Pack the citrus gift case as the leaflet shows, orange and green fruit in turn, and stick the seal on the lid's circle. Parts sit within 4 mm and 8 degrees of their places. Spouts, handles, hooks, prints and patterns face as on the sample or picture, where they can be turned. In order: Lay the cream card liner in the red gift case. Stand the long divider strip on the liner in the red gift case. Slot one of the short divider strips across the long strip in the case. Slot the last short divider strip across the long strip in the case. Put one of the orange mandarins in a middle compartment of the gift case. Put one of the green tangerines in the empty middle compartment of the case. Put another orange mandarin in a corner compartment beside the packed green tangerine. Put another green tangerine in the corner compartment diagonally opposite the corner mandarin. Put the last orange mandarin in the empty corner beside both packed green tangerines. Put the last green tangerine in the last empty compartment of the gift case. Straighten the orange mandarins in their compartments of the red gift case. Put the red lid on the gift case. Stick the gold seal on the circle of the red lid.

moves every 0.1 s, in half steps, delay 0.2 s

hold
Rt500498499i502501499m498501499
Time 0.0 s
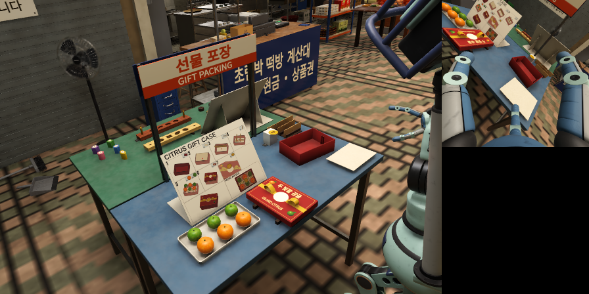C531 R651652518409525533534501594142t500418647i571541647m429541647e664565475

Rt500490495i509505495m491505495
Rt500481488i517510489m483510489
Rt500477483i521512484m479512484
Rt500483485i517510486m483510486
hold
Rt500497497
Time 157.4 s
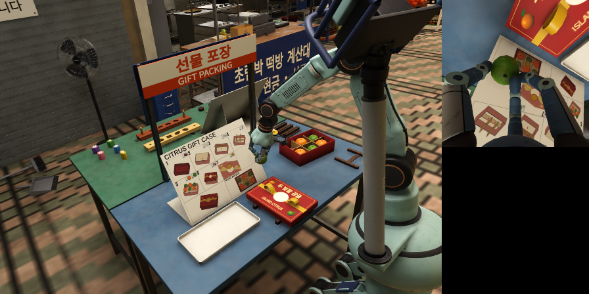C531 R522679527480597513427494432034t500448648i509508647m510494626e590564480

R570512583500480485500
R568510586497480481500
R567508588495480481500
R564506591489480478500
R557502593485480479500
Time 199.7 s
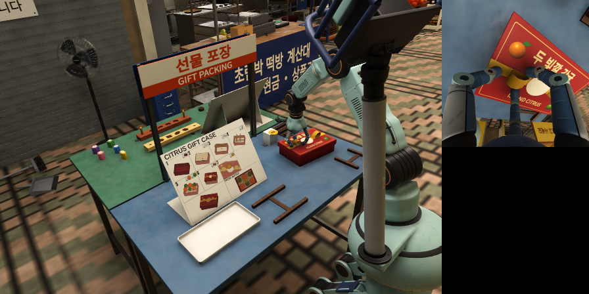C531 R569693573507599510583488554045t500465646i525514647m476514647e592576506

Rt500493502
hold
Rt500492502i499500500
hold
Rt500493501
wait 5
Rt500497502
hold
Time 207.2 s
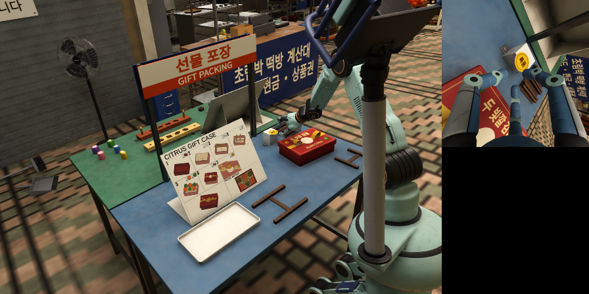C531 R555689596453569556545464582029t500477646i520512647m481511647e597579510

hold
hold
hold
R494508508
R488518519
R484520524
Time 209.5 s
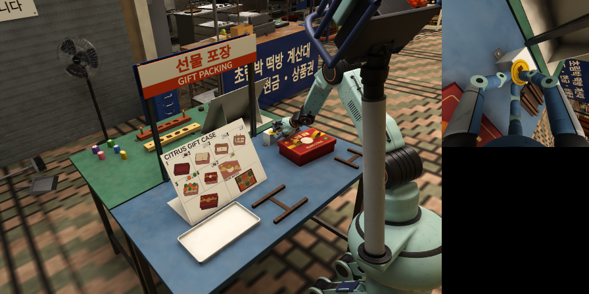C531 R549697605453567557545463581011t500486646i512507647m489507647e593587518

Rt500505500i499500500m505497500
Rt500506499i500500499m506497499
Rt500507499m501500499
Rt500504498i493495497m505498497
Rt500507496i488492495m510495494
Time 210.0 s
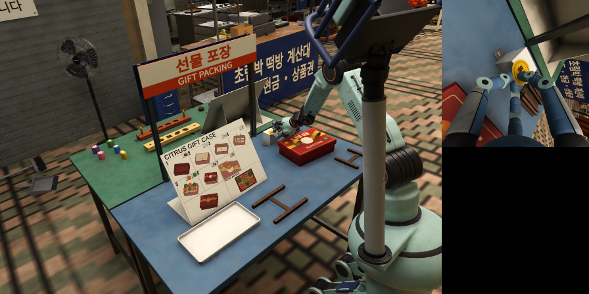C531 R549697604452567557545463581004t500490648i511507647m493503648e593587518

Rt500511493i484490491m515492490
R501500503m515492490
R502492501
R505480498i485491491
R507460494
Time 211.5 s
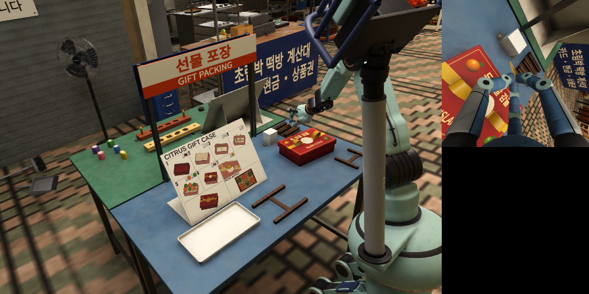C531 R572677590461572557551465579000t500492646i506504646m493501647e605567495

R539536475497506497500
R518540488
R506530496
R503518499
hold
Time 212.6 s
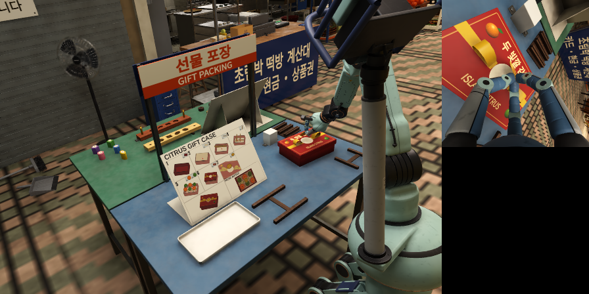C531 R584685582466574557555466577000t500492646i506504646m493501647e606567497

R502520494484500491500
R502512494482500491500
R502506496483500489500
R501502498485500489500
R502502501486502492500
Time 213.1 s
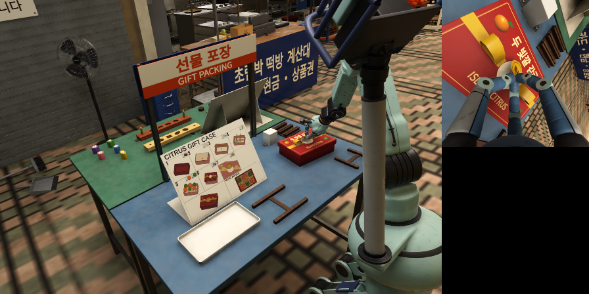C531 R585690580470583548553472580000t500492646i506504646m493501647e605569499

R500502500486502492500
R500502500484500491500
R500504500483500489500
R502504501479500487500
R499502502476500486500
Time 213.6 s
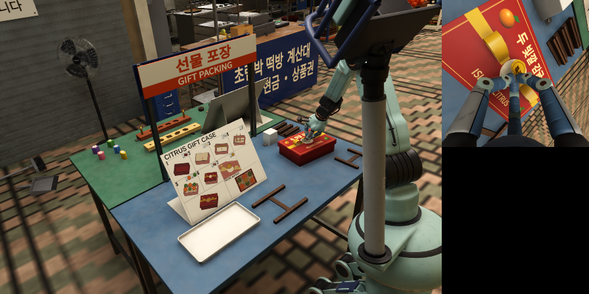C531 R585691580479592534551480584000t500492646i506504646m493501647e604570501

R498502504474500485500
R500504504475500483500
R500504504476502484500
R499502502481502488500
R499502502486500492500
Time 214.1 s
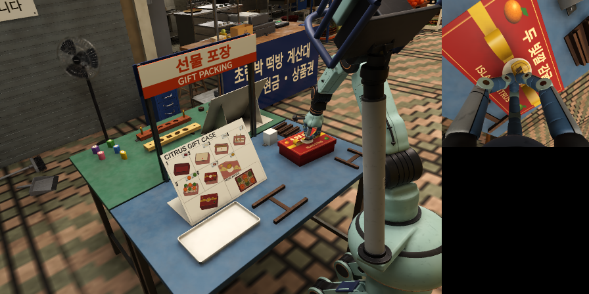C531 R585692580491599514549492587000t500492646i506504646m493501647e601575507

hold
hold
hold
hold
hold
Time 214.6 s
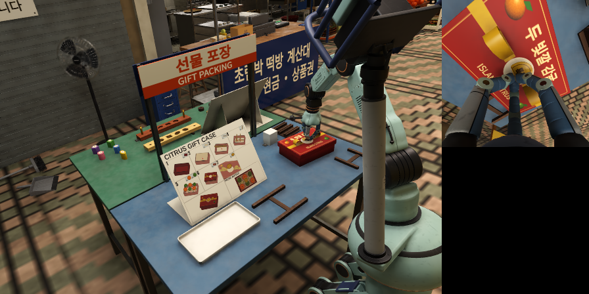C531 R585692580496600506549497587000t500492646i506504646m493501647e600577510

R500500500500496500500
R501500498500490500500
R501500498498488499500
R501502498497490497500
R499504497492494494500
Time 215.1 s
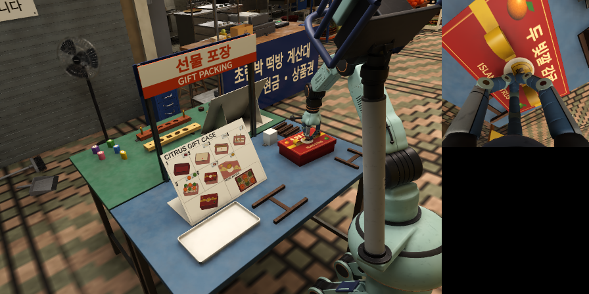C531 R585692580496600506544497590000t500492646i506504646m493501647e601577510

R498506499488498493500
R499506502489500491500
R499508502489500491500
R499510502489500491500
R499510502489500491500
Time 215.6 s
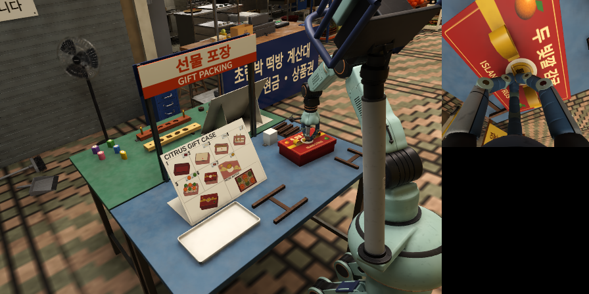C531 R585693580503600496541502591000t500492646i506504646m494501646e599580513

R501512503489500491500
R502512501490500494500
hold
hold
hold
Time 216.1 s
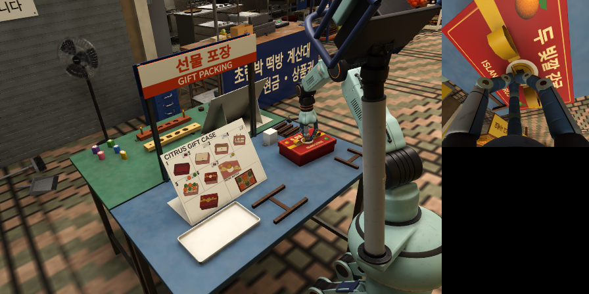C531 R585693580509599488541507591000t500492646i506504645m494500646e597584517

Rt500496499i500500501m498504500
Ri500500501
Rt500496499
Rt500495500i499500500m500506500
Rt500495500m500507500
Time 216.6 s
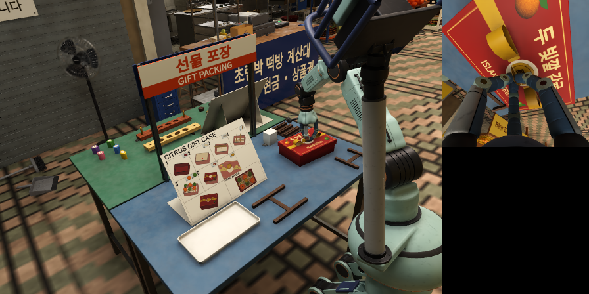C531 R585694580509599488541507591001t500489645i506503646m492499645e597585517

Rt500495500i499501500m500507500
Rt500495500i499502500m500507500
Rt500494500m500507500
R501504498t500493501i499503501m500507500
hold
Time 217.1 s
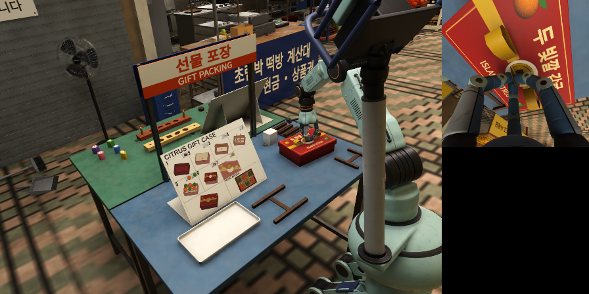C531 R585694580509599488541507591003t500487643i506503644m491500644e597585517

hold
Rt500487505i500500501m499507501
Rt500488504i500498501m499507500
Rt500492501i501499501m498504499
Rt500492501i502500502m497503500
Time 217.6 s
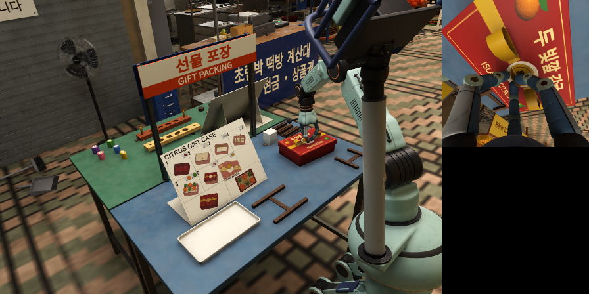C531 R585694580509599488541508591012t500476646i505505645m489503644e597585517

Rt500492500i504501502
Rt500491501i505501503m498503500
Rt500492500i507502503m498504499
Rt500492500i508503504m499505500
Rt500492500m499506500
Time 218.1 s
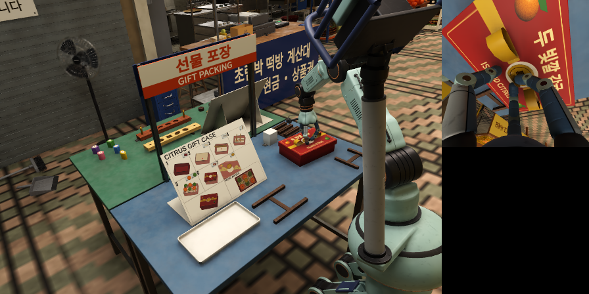C531 R585694580509599488541508591023t500461648i504505645m487504643e597585517

Rt500492499i508502503m499506499
hold
hold
hold
Rt500497500i500500501m493501503
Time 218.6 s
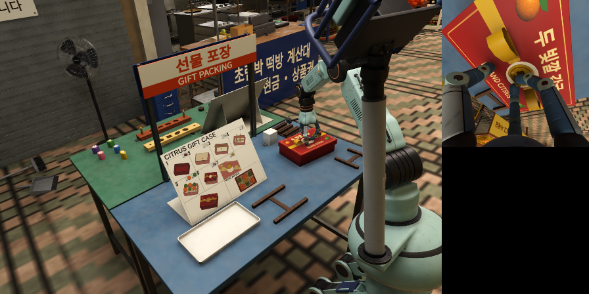C531 R585694580509599488541508591031t500451647i505505644m486506641e597585517

Ri498499500m491500503
Ri498499500m495502502
Ri500500501m494506503
Ri503501501m495507502
Ri505503502m494506502
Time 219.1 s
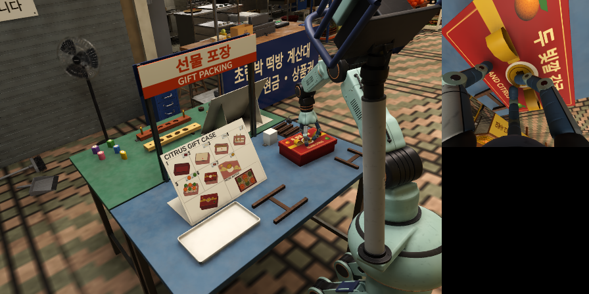C531 R585694580509599488541508591037t500448647i504504644m479510644e597585517

Ri504502501m493505502
Ri505502502m493504502
Ri506503502m493504501
Ri506503503m493504501
Rm493505501
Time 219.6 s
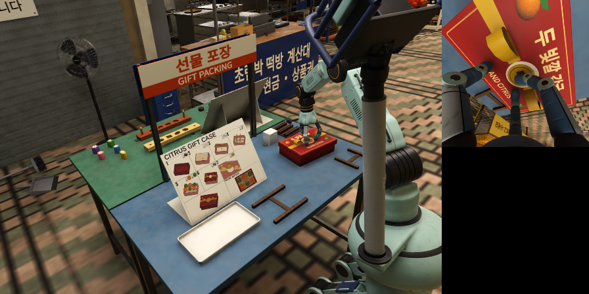C531 R585694580509599488541508591046t500448647i506504644m470517647e597585517

Ri504502503m493505501
Ri503502503m493505501
Ri502501502m494503500
Rm496502499
R500502500i503502502m497501499
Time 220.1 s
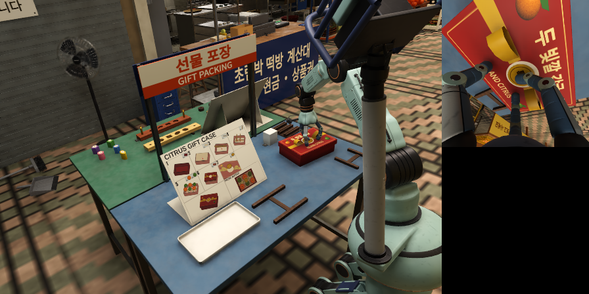C531 R585694580509599488541508591054t500448647i506504644m460524648e597585517

R500492500m496502499
R500482500500502500500i503503503
R500474500500506500500i501501501m498501499
R501472498500510500500i499499500
R501478498500510500500i498498500
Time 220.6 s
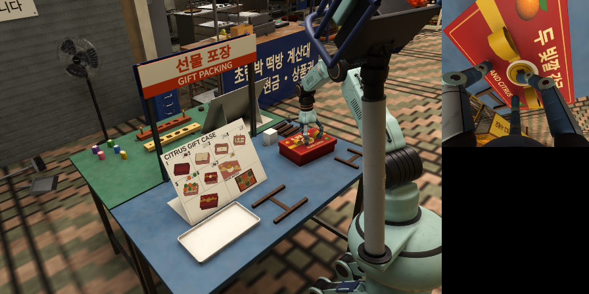C531 R585692580509599487542508590060t500448647i508507646m455526647e597583516

R500484500500508500500i499498500
hold
R500498500500502500500
hold
hold
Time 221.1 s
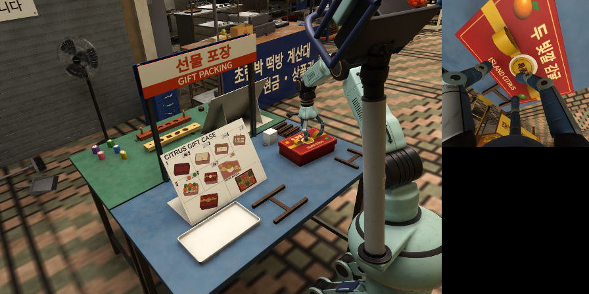C531 R585687579508599487548508587059t500448647i507505646m455526647e598582515

hold
R501514503
R502526505
R501526507
R500522504
R500520500
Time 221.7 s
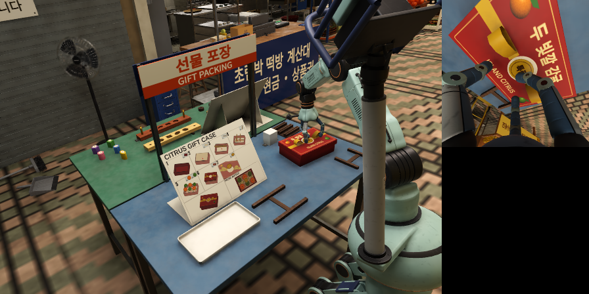C531 R585691580508599487548508587059t500448647i507505646m455526647e598584517

R498516499
R500508500
Ri502500503
R501496498i504501504
R502490494i505502505
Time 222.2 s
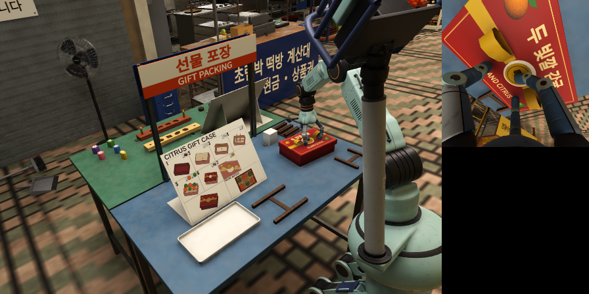C531 R585694581508599487548507587057t500448647i505503645m455526647e597585518

R507490488i507503505
R509494482i505502502
R509502484i500500498
R507508488i499501497
R504512495i498501497
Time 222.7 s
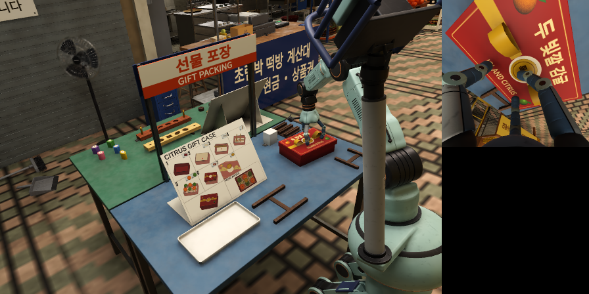C531 R587692578508599487548507587061t500448647i511505649m455526647e598583516

R501512498i496500496
Ri495499496
R501502498i496499499
R500488500i499499503
R500472500i502500504
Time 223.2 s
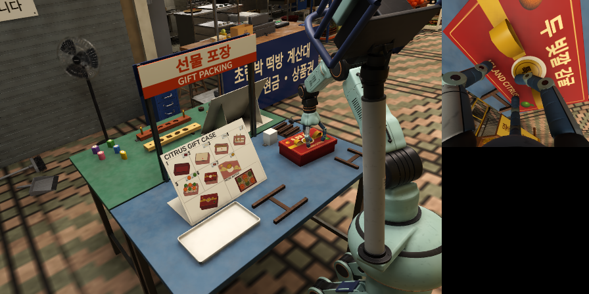C531 R588694577508599487548508587057t500448647i504504644m455526647e598583516

R501456498507502505500
R503444497516500509500i502500500
R504438495523500514500i501500500
R503440493527500518500
R504452495524500514500
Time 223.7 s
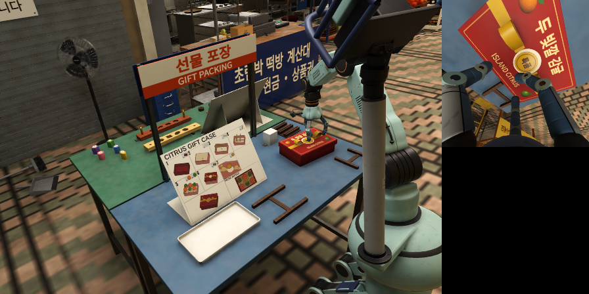C531 R588682576502600497548502588058t500448647i506504647m455526647e601574506

R503464497520500510500
R501476498514500508500
R501484498508500506500
R501492498505500504500
hold
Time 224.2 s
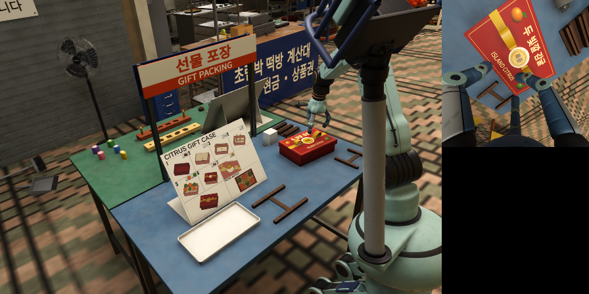C531 R588673576491599515549491587058t500448647i507504647m455526647e605566494

R500500500
hold
hold
R501484492503500499500t500499500i530517501
R501464481505500498500t500487500i544526501m489506500
R501440470509500499500t500476500i554531499m479512500
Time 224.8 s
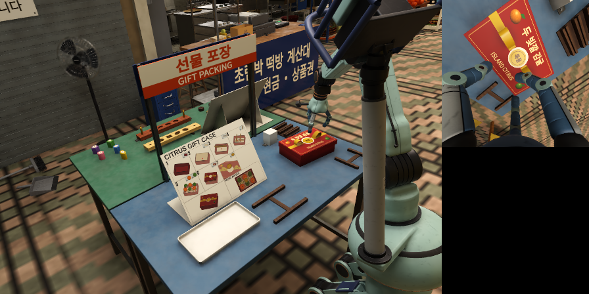C531 R588671575491598516549490587062t500448647i512507648m455526647e605565492

R502426464512500498500t500467496i548528494m471517496
R502430464512500498500t500469490i541524485m468518487
R501442470509500499500t500467481i534520480m469518482
R502456479506500500500
R502472486504502500500
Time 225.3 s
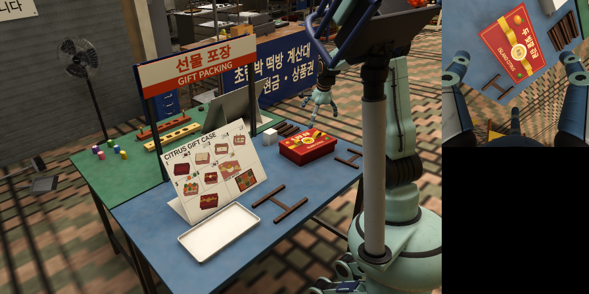C531 R589653566492596526549481585142t500399634i588551635m410552634e608558474

R500486494
Rt500499498
hold
hold
hold
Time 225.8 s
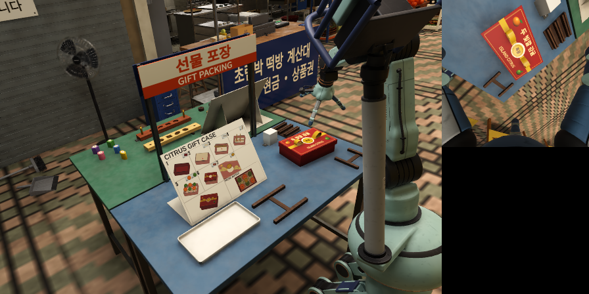C531 R589650565492596527549480585142t500391627i595555629m404555629e609557469

hold
hold
hold
hold
hold
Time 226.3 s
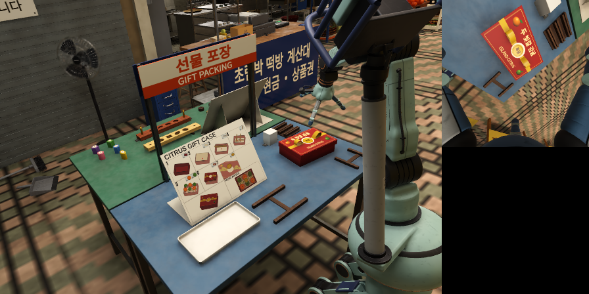C531 R589650565492596527549480585142t500391627i595555629m404555629e609557469

hold
hold
hold
hold
hold
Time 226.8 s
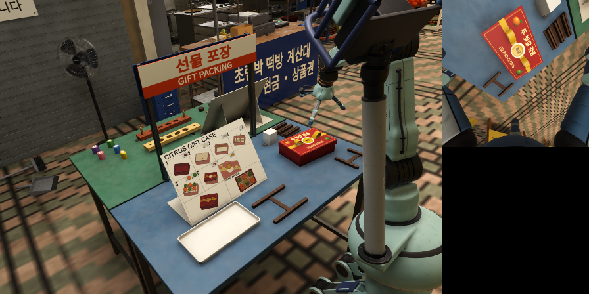C531 R589650565492596527549480585142t500391627i595555629m404555629e609557470

done
